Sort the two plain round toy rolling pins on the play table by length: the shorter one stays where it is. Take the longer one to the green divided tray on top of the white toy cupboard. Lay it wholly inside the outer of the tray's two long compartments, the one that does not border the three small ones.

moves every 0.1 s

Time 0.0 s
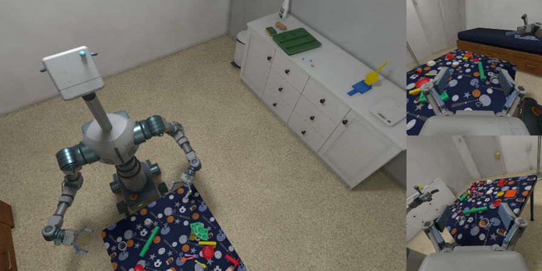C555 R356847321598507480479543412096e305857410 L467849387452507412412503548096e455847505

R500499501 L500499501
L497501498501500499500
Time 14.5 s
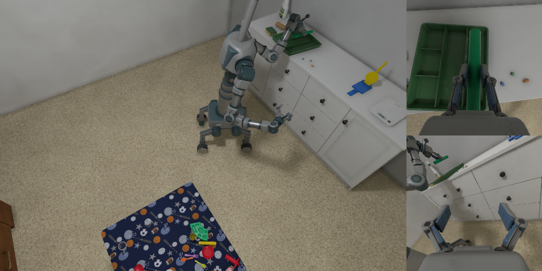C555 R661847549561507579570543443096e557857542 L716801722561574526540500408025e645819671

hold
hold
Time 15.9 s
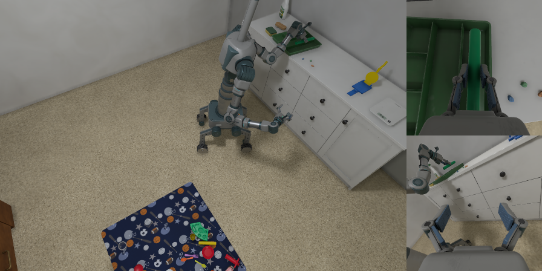C555 R661847549561507579569543443096e557857542 L727820724562575525538500408025e642825672

hold
hold
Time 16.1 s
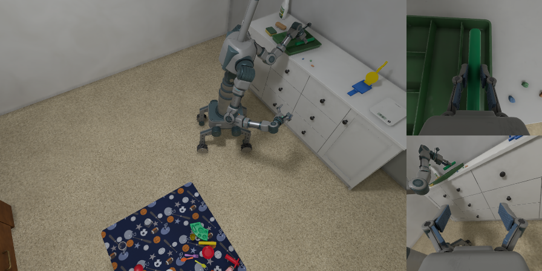C555 R661847549561507579569543443096e557857542 L727820724562574525538500408025e641825672

hold
L497506501e496507503
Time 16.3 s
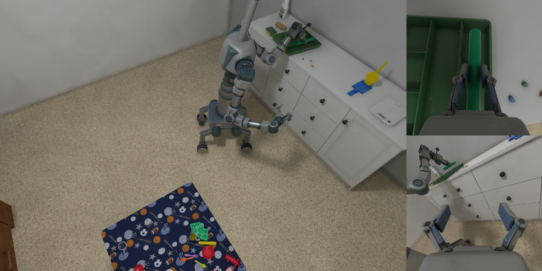C555 R661847549561507579569543443096e557857542 L727821724562574525538500408025e641825672

L496514500
L497523501501501500500
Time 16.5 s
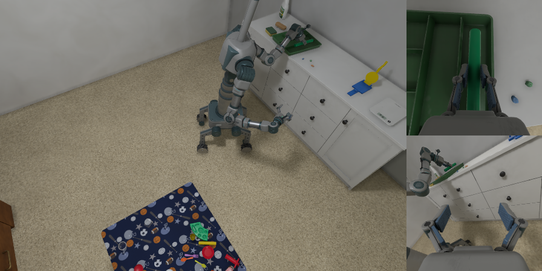C555 R661847549561507579569543443096e557857542 L726825724562574525538500408025e640828672

L498525501
L498521500
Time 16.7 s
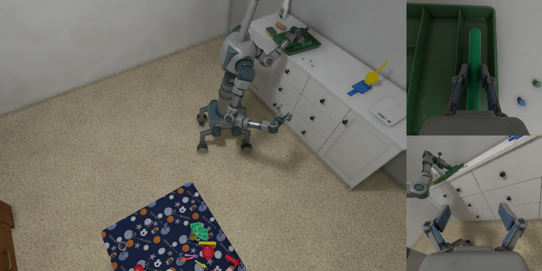C555 R661847549561507579569543443096e557857542 L726831724562574525537501407025e637831672

L498514500
L499509501
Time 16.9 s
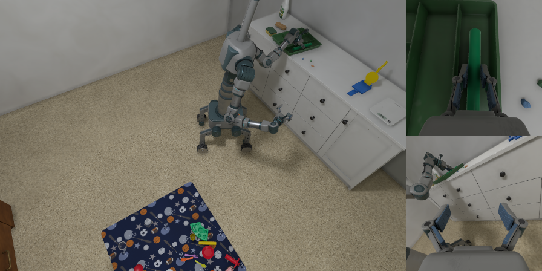C555 R661847549561507579569543443096e557857542 L726834724562574525538501407025e636832671

L499508501
L499504501
